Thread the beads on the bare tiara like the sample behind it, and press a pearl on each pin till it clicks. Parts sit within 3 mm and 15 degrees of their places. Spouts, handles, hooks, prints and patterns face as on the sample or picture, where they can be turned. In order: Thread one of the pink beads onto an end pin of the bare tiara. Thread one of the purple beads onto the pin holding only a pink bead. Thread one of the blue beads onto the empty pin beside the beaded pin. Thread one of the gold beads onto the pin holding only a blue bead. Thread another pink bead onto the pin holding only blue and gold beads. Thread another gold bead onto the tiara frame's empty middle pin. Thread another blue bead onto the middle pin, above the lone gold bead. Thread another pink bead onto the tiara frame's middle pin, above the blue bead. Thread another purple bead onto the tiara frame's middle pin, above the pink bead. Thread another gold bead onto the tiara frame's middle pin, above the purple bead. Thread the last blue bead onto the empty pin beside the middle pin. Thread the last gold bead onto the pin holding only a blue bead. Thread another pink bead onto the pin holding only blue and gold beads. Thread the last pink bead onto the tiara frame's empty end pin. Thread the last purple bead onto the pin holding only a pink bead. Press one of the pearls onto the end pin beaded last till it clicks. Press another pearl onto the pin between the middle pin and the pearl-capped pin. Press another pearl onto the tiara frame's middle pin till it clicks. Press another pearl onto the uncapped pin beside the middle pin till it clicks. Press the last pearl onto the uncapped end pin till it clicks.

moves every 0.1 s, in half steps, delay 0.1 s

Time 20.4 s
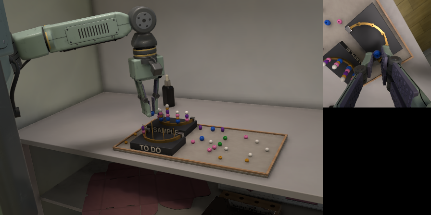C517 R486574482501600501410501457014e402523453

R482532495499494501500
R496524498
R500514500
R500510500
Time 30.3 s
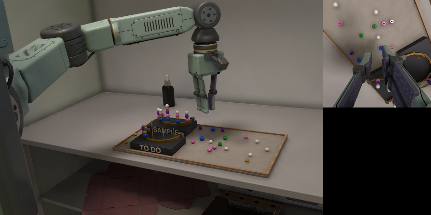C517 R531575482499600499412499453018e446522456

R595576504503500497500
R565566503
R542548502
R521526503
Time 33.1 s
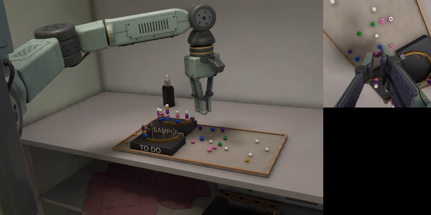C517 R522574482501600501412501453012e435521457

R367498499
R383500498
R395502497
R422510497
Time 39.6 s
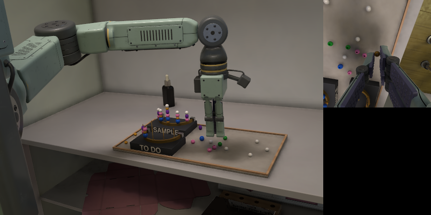C517 R527579456501600501469501405009e439520456

R379468557499514501500
R384488556499514501500
R391498552499514501500
R406502545500512503500
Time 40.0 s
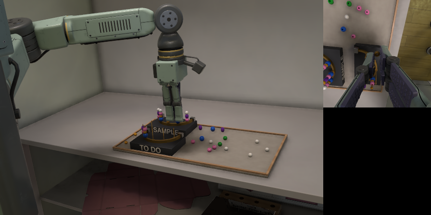C517 R499573469501600500458501409009e410517454

R422502538500508503500
R445504525499506501500e458512489
R471508513500504500500e476514494
R488508505
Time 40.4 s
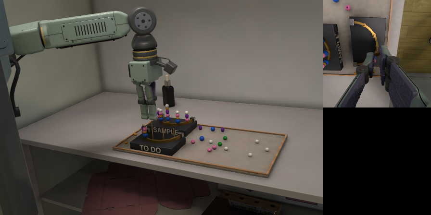C517 R487574475501600500454500411009e400519452

R497508503
R501510501
R501512501
R500508500
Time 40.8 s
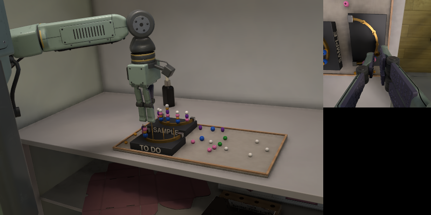C517 R487575475500600500454500411009e399520452

hold
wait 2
R500510500
R500520500
R500528500
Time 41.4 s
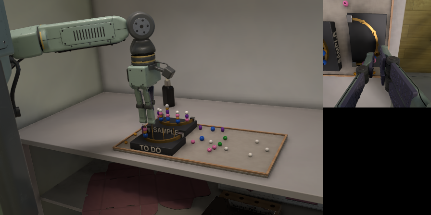C517 R487577475500600500454500411009e399521452

R500530500
R499532499
R499534499
R500530500
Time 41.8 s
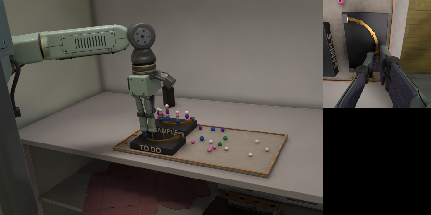C517 R486584475500600500454500411009e399525452

R500526500
R500518500
R500510500500500500506
R500504500
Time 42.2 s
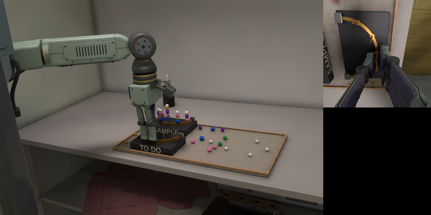C517 R486589475500600500454500411009e399527452

hold
hold
R500496500
R500482500
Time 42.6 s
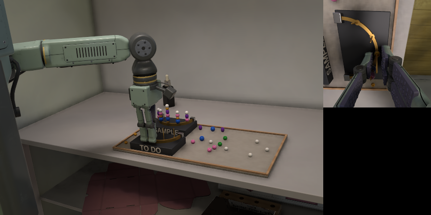C517 R486590475500600500454500411016e399527452

R500464500500500500504
R500444500
R500434500
R501442501
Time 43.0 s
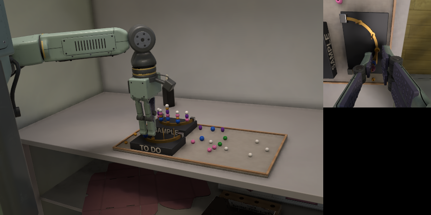C517 R486581475500600500454500411020e399521452

R506458503
R526478514
R550492528
R576500545
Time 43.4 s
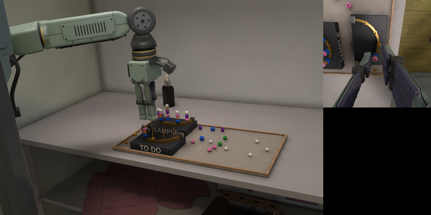C517 R489573476501600500454500411020e402519452

R598504558
R614522564
R620544567
R614564564
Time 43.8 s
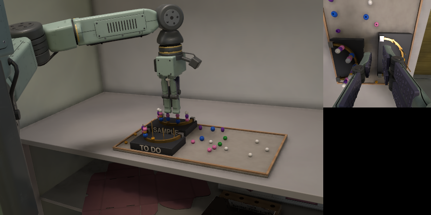C517 R511576489500600499454499411020e431522457

R599574556
R577568544
R551552530
R526528517
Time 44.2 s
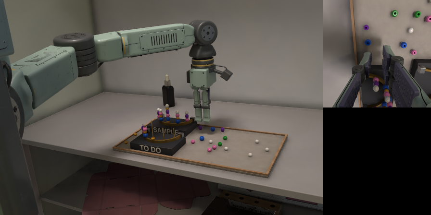C517 R530590500500600499454499411020e454529455

hold
hold
hold
R499502501
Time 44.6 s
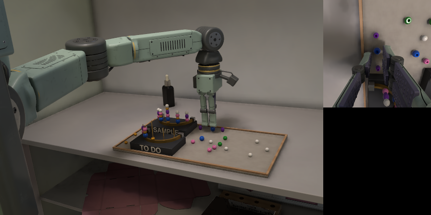C517 R532592501500600500454500411020e455530454

R499504501
R499510499
R499514499
R500518500
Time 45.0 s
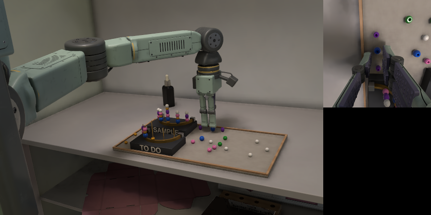C517 R532593501500600500454500411020e454531454

R501518501
R500516500
R500510500500500500491
hold
